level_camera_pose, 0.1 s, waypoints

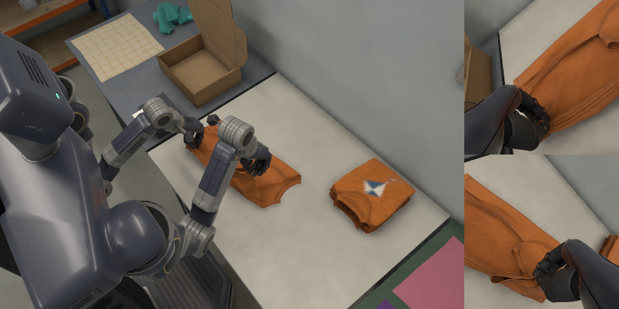R -34 931 556, -23 94 -24, 65 33 68, 0, tips 15 52 120, 23 56 126, 5 51 123, -13 50 122, -28 52 109. L -217 1010 703, -15 98 -14, -70 -21 -69, 0, tips 17 -46 121, 22 -58 126, 5 -53 124, -13 -49 122, -27 -51 110. Base. Camera 1046, -7 83 55, 100 8 0
R492733389477594476565533568000t500500500i500500500m500500500r500500500l500500500 L446752426485598486430479431000t500500500i500500500m500500500r500500500l500500500 B500500500

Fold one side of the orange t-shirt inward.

R495735393472591470563541566000t506529480i497475487m500492496r500501500l500501500 L447752427478595478432469433001t505465477i497528487m500509495l499499500 B499500500
